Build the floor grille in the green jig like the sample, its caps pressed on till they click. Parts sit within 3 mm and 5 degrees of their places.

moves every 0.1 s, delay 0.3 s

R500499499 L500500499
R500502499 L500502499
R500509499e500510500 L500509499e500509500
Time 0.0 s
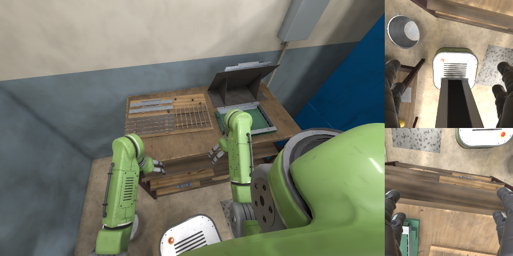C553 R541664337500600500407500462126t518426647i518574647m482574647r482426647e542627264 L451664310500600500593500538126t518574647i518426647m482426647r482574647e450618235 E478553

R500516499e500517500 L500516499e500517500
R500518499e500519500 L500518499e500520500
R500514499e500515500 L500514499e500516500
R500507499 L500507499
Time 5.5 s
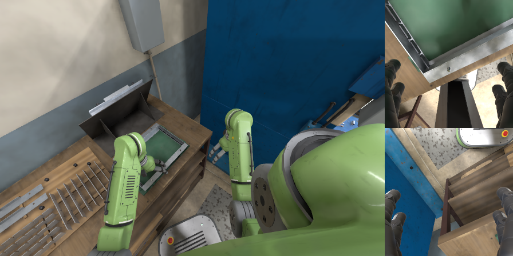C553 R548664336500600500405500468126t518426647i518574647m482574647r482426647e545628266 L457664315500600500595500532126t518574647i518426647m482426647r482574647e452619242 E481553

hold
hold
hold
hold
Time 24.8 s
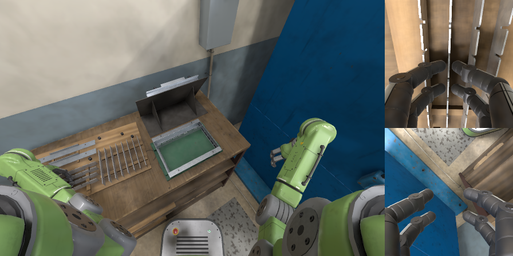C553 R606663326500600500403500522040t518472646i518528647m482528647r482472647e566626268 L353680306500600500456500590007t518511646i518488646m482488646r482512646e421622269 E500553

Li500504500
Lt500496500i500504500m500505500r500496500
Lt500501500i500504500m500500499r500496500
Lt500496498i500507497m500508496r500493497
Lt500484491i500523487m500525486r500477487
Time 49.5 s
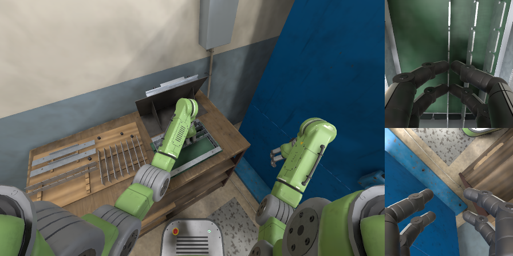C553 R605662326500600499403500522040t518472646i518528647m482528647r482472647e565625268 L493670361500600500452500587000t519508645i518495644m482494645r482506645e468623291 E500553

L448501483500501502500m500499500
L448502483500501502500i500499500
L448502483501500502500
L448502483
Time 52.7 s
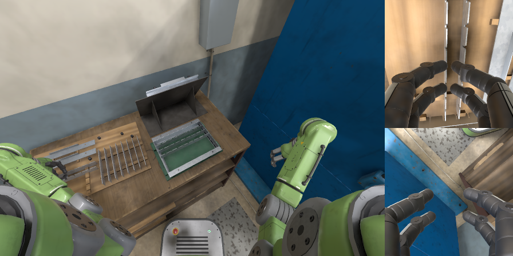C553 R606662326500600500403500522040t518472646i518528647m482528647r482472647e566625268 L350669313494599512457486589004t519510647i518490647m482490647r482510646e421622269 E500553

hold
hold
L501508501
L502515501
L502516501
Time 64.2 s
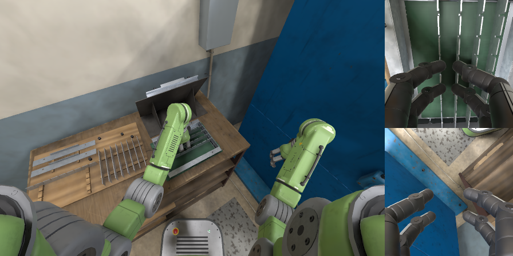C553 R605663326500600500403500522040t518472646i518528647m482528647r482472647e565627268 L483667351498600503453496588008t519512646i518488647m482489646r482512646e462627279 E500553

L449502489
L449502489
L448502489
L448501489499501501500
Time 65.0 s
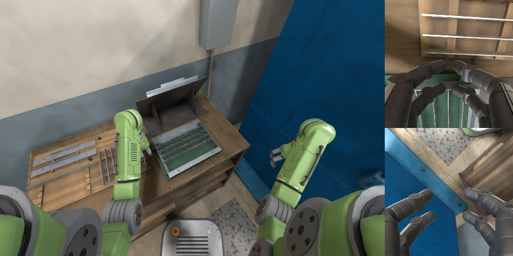C553 R606663326500600500403500522040t518472646i518528647m482528647r482472647e565627268 L435667340500600502454498589008t519512646i518488647m482489646r482512646e450626268 E500553

L448501489499501501500
L448501489
L449501489
L449501489
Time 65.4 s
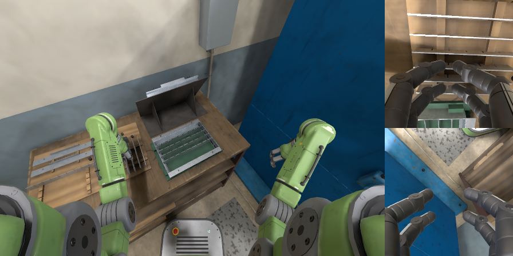C553 R606663326500600500403500522040t518472646i518528647m482528647r482472647e565627268 L415667335500600502454499589008t519512646i518488647m482489646r482512646e445625268 E500553

L449501489499500501500
L449500489
L449500490
L449500490500501501500
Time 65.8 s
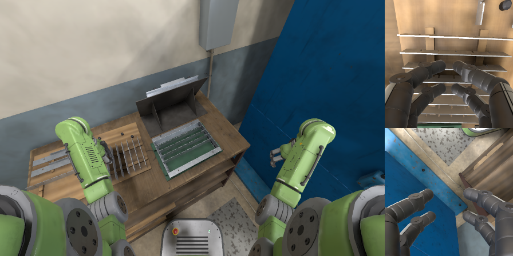C553 R606663326500600500403500522040t518472646i518528647m482528647r482472647e566627268 L389667330500600501455499589008t519512646i518488647m482489646r482512646e437623272 E500553

L449500489
L450500489
L453502490499500501500
L457504491
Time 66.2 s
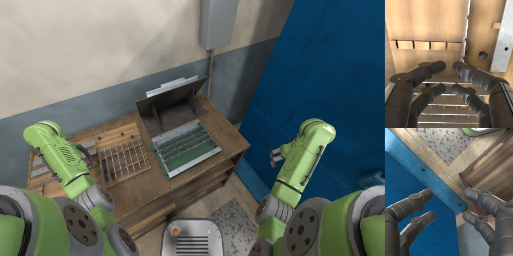C553 R606663326500600500403500522040t518472646i518528647m482528647r482472647e566627268 L367667325500600501456500590008t519512646i518488647m482489646r482512646e425619276 E500553

L469506494
L482507497
L493505499
hold
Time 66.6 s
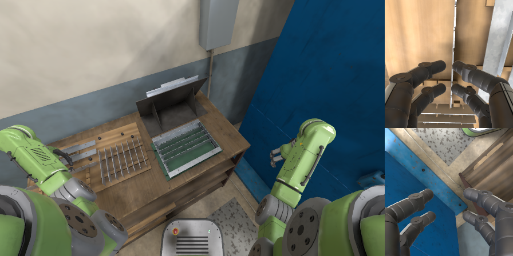C553 R606663326500600500403500522040t518472646i518528647m482528647r482472647e566627268 L350669320501600499456501590008t519512646i518488647m482489646r482512646e413615278 E500553

hold
hold
hold
hold
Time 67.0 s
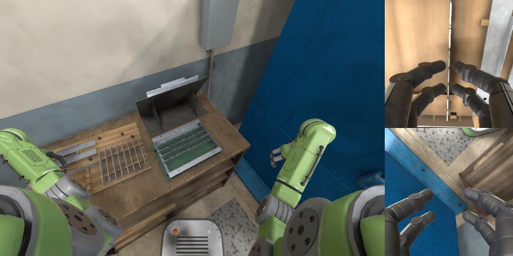C553 R606663326500600500403500522040t518472646i518528647m482528647r482472647e566627268 L346670320500600500456500590008t519512646i518488647m482489646r482512646e412615278 E500553

hold
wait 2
L502509501
L501518501
L501520501
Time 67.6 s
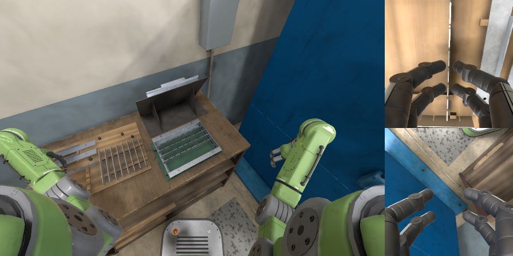C553 R606663326500600500403500522040t518472646i518528647m482528647r482472647e566627268 L346670320500600500456500590008t519512646i518488647m482489646r482512646e412615278 E500553

L501517501
L502513500
L502508500
L502504501
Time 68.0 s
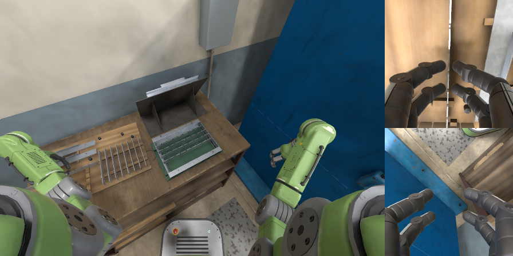C553 R606663326500600500403500522040t518472646i518528647m482528647r482472647e566627268 L346678320500600500456500590008t519512646i518488647m482489646r482512646e412618278 E500553

hold
hold
Lt500498500i500503500m500502500r500498500
Lt500495500i500505500m500504500r500496500
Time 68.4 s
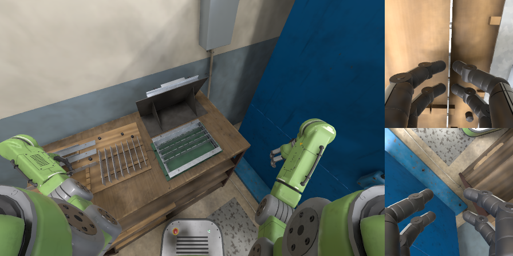C553 R606663326500600500403500522040t518472646i518528647m482528647r482472647e566627268 L346680320500600500456500590008t519512646i518488647m482489646r482512646e412619278 E500553

Li500505500m500504500r500496500
Lt500495500i500506500m500504500r500495500
Lt499500500m500505500r500495500
Lt500489494i500517491m500516492r500485492
L501501500t500478487i500532479m500530480r500470480
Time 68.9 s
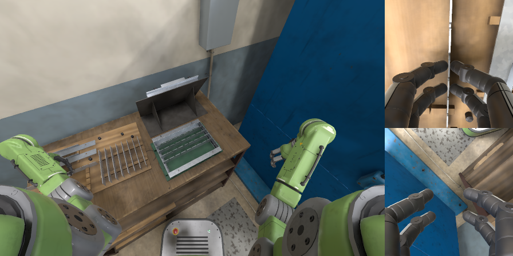C553 R606663326500600500403500522040t518472646i518528647m482528647r482472647e566627268 L346680320500600500456500590000t519508647i518492647m482492647r482508647e412619278 E500553

Lt500470479i500541466m500540468r500460467
Lt500471480i500539468m500538470r500461469
Lt500472481i500539469r500461470
Lr500462471
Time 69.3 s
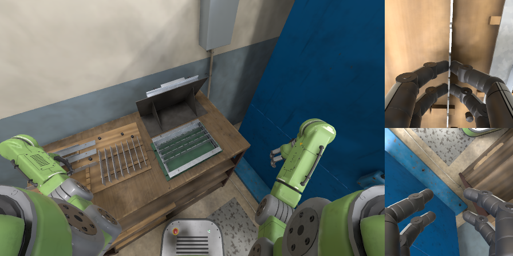C553 R606663326500600500403500522040t518472646i518528647m482528647r482472647e566627268 L346680320500600500456500590000t518506645i518495646m482495645r482506646e412619278 E500553

L502499501
L502498501
hold
hold
hold
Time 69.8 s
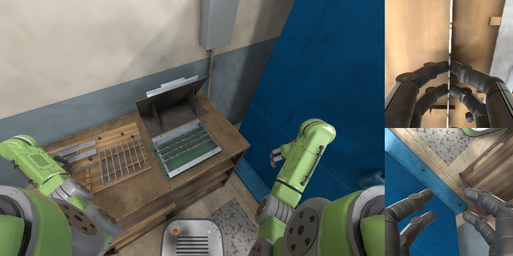C553 R606663326500600500403500522040t518472646i518528647m482528647r482472647e566627268 L347680320500600500456500590000t518506645i518495646m482495645r482506645e412619278 E500553

L501488500
L502476501
L505467502
L511466503
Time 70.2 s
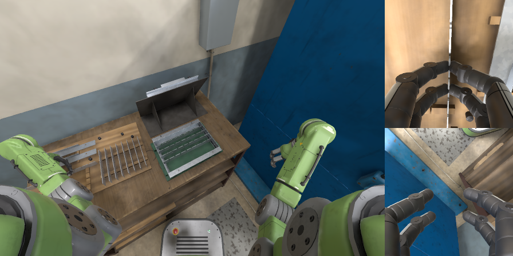C553 R606663326500600500403500522040t518472646i518528647m482528647r482472647e566627268 L347678319500600500456500590000t518506645i518495646m482495645r482506645e412618278 E500553

L525472505
L539482507
L549491509499499499500
L553497510
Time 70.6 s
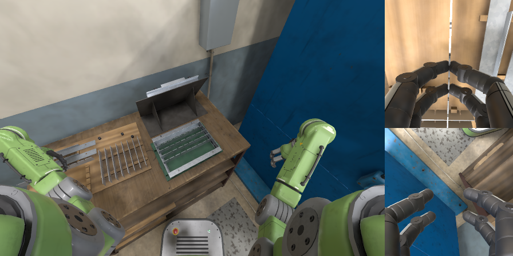C553 R606663326500600500403500522040t518472646i518528647m482528647r482472647e566627268 L352665321499600500456499590000t518506645i518495646m482495645r482506645e416615277 E500553

L554500511
L554501511
L554502511500499499500
L554502510
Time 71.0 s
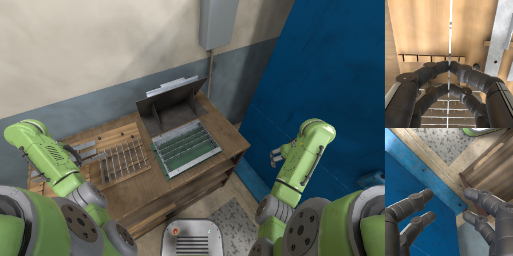C553 R606663326500600499403500522040t518472646i518528647m482528647r482472647e566627268 L376662325499600500455500589000t518506645i518495646m482495645r482506645e429618274 E500553

L555501511
L555501511
L555501511
L555502510499499499500
